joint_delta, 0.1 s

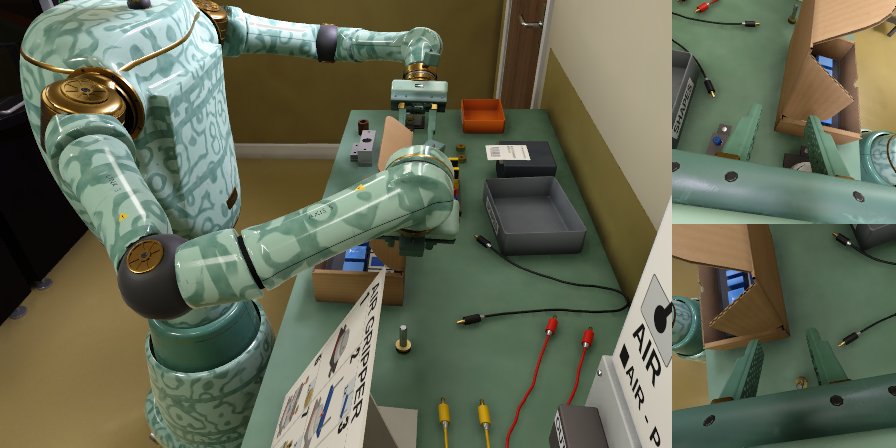R joints 72 52 -56 84 -106 105 -93, 523 -248 178, -4 60 -80, 100 -1 -5, 45. L joints 73 38 -64 87 -92 80 -75, 528 82 175, -5 -77 -64, -100 2 5, 45. Torso joints 337. Base. Camera 528 -851 642, -15 80 -58, 99 13 -7

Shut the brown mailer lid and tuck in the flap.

R473511523534517471526500 L497497499517494489515500 B500500500
